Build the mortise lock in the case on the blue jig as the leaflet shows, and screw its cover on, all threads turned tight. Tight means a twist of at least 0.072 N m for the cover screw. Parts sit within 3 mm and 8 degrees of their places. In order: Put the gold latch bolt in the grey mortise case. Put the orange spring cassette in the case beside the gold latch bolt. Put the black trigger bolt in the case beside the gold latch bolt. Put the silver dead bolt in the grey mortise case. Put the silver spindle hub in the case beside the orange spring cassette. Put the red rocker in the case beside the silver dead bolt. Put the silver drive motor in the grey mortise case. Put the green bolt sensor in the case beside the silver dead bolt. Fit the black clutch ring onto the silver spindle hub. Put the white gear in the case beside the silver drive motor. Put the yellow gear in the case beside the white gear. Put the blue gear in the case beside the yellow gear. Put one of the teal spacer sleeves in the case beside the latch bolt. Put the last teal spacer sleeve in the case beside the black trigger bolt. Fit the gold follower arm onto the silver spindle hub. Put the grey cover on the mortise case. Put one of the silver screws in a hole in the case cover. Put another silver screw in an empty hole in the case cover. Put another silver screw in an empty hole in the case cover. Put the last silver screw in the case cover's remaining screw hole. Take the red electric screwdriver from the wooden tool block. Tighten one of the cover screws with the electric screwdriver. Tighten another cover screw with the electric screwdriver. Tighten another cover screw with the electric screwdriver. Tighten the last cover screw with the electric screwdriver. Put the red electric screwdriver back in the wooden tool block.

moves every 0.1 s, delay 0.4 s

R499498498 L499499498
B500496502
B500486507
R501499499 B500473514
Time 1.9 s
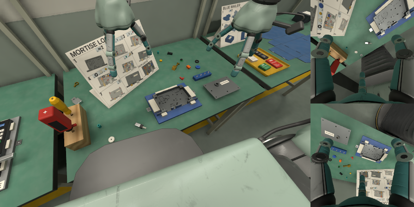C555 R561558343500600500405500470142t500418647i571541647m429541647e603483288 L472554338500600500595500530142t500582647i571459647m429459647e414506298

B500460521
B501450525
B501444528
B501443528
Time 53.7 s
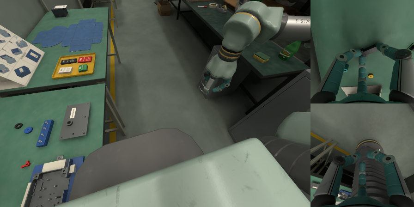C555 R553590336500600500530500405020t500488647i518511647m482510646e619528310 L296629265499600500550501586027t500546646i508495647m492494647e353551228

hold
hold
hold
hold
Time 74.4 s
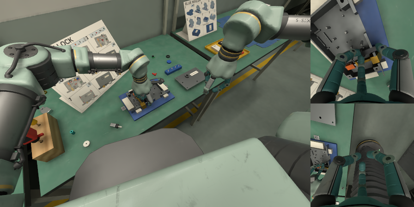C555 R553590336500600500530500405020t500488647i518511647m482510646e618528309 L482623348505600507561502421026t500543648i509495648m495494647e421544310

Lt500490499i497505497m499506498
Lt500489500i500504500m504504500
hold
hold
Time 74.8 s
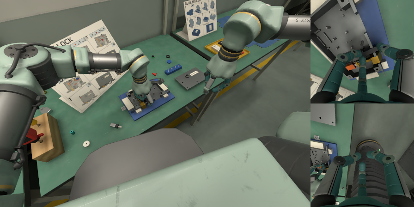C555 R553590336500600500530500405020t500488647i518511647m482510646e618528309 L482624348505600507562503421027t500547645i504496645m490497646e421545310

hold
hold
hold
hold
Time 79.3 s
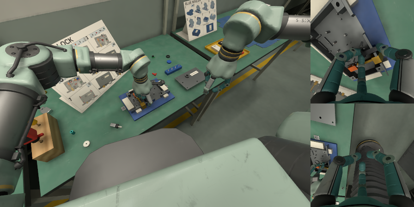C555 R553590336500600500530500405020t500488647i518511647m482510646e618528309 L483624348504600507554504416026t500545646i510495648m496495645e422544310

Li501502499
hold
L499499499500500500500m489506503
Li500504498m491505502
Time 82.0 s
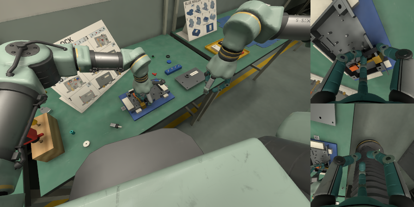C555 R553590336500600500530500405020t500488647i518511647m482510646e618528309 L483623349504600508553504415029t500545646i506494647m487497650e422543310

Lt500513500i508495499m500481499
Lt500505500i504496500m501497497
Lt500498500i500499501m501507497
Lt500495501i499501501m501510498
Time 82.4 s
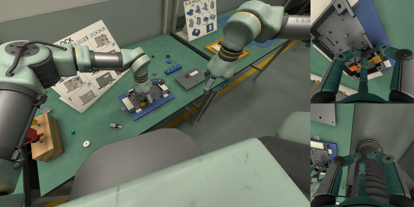C555 R553590336500600500530500405020t500488647i518511647m482510646e618528309 L483623349504600508553504415036t500548646i511493646m484493650e422543310

Lt500496501
hold
Lt500499500i499501500
hold
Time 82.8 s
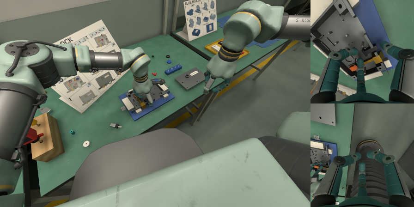C555 R553590336500600500530500405020t500488647i518511647m482510646e618528309 L483623349504600508553504415047t500554646i516489646m485487647e422543310

Li500501500
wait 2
L499496498
L499493499
L499488499
L500483499
L500481498
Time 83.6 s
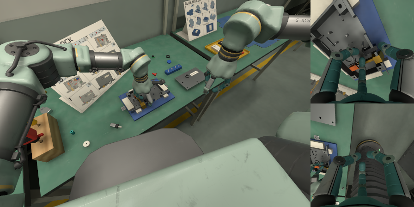C555 R553590336500600500530500405020t500488647i518511647m482510646e618528309 L483623349504600508553504415041t500551647i515491646m485491647e422543310

L500481498
L499486498
L499491499
hold
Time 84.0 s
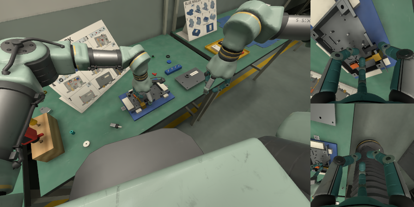C555 R553590336500600500530500405020t500488647i518511647m482510646e618528309 L483619349504600508553504415041t500551647i515491646m485491647e422541310

hold
hold
hold
L500493497t500491500i511493500m488494500
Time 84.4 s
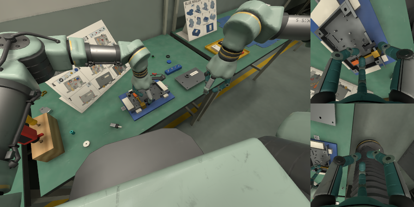C555 R553590336500600500530500405020t500488647i518511647m482510646e618528309 L483616349504600508553504415041t500551647i515491646m485491647e422539310

L499486494500498500500t500488500
L493475485500489500500t500488500
L482467475500477500500t500488500
L463465470499464500500t500498500i497502499m503502499
L444468469499454500500t500490496i484509493m516509493
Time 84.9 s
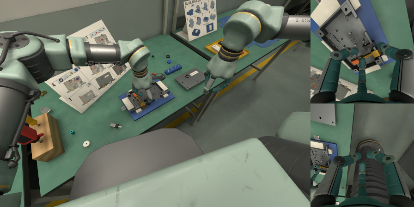C555 R553590336500600500530500405020t500488647i518511647m482510646e618528309 L483615349504600508553504415045t500546647i520489646m480489647e422538310

L430473472498449499500t500498500i500501500m501500500
L422476474498447499500t500490498i493504497m507504497
L420477476498446499500t500500502i510495503m491495503
L419478477498446499500m493496502
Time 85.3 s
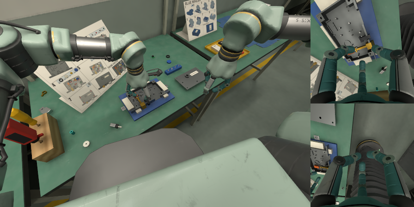C555 R553590336500600500530500405020t500488647i518511647m482510646e617528309 L477607343502600508571504429044t500535647i524486646m476486646e416532307

L419479477499446499500
L419479478499446499500i503498501
L419479477499446499500
L419479478499446499500
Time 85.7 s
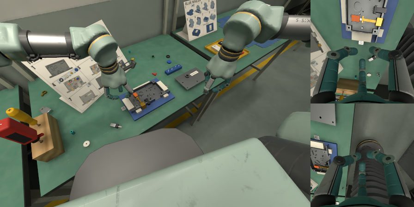C555 R553590336500600500530500405020t500488647i518511647m482510646e618528309 L452599334499600507598502482039t500529646i523487645m477487645e393527295

L418479478499447499500
L418480478499447499500
L417482479500446499500
L417486481500446499500
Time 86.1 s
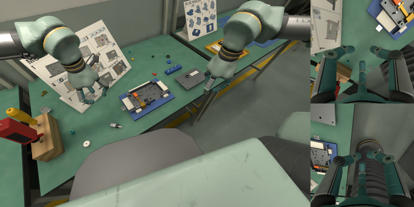C555 R553590336500600500530500405020t500488647i518511647m482510646e618528309 L432594329497600505595501530044t500530647i526485646m474485646e381526284

L416493485500446499500
L416502490500447499500
L418513497500447499500
L421524504501451499500
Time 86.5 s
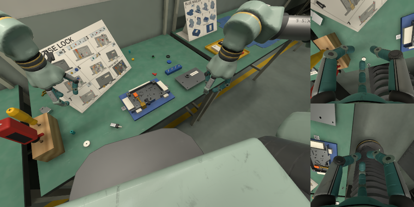C555 R553590336500600500530500405020t500488647i518511647m482510646e618528309 L407588323497600503565500576044t500530647i526485646m474485646e368525267

L426537512501463500500
L431548519
L438556522500490501500
L444561523
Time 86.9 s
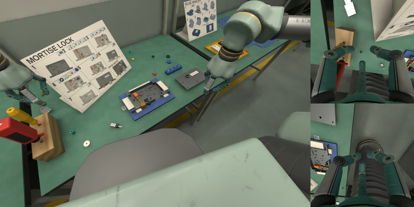C555 R553590336500600500530500405020t500488647i518511647m482510646e618528309 L380590321498600501510499600044t500530647i526485646m474485646e360530253

L456560519
L468556514
L481542509
L491528504
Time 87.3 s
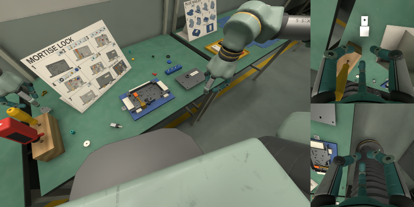C555 R553590336500600500530500405020t500488647i518511647m482510646e618528309 L363603326498600501490499599044t500530647i526485646m474485646e360536254

L497514502
L500506500
hold
hold
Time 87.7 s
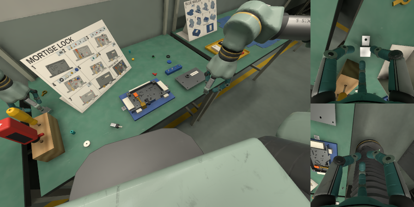C555 R553590336500600500530500405020t500488647i518511647m482510646e618528309 L352619330497600500490499599044t500530647i526485646m474485646e362545260

hold
hold
hold
hold
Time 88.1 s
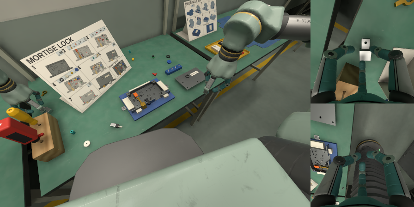C555 R553590336500600500530500405020t500488647i518511647m482510646e618528309 L352622331497600501490499600044t500530647i526485646m474485646e362547261

L501498499
hold
hold
Lt500496500i497502500m487492500
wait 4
L501499499
hold
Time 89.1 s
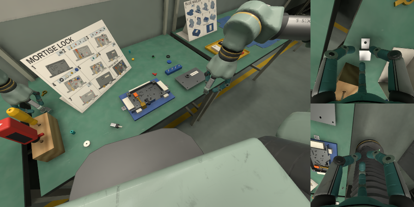C555 R553590336500600500530500405020t500488647i518511647m482510646e618528309 L352622331497600501490499600048t500527647i524486646m466480647e362547261

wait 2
L503501502
L505504504500501500500
L505510505
L504514504
L503514502500501500500
